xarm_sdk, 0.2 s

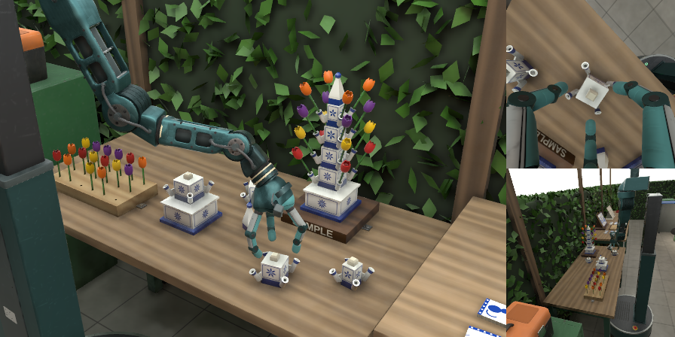R 240 -452 98, -8 -13 -99, -25 96 -11, 80, tips 0 -48 152, 41 24 153, -42 25 152. Base. Camera -643 -1071 836, 71 54 -45, 60 -80 -1
arm.set_servo_cartesian([239.6, -452.5, 97.7, -173.7, -6.4, -166.3])
arm.set_gripper_position(460)
arm.move_thumb(0.0, -48.1, 152.1)
arm.move_index(41.4, 23.9, 152.6)
arm.move_middle(-42.5, 24.5, 152.3)
base.move(0.0, 0.0, 0.0)

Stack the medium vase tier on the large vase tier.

arm.set_servo_cartesian([239.7, -452.5, 95.6, -173.7, -6.4, -166.3])
arm.set_gripper_position(450)
arm.move_thumb(0.0, -45.7, 152.1)
arm.move_index(39.3, 22.9, 152.6)
arm.move_middle(-40.2, 23.7, 152.3)
